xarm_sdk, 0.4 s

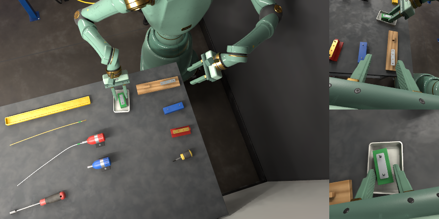R 354 -463 876, 58 -13 -80, -21 -98 0, 38. L 462 -165 1036, -21 -69 -69, -95 30 -1, 51. Camera 784 -509 2029, -23 17 -96, 46 89 4
right.set_servo_cartesian([354.4, -463.3, 876.4, 179.8, -36.7, -12.2])
right.set_gripper_position(291)
left.set_servo_cartesian([462.2, -165.1, 1036.4, -179.6, -46.3, -107.7])
left.set_gripper_position(393)

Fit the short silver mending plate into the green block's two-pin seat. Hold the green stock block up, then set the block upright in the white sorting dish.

right.set_servo_cartesian([340.5, -464.1, 911.8, 179.4, -37.7, -10.1])
right.set_gripper_position(388)
left.set_servo_cartesian([462.2, -165.2, 1036.5, -179.6, -46.4, -107.7])
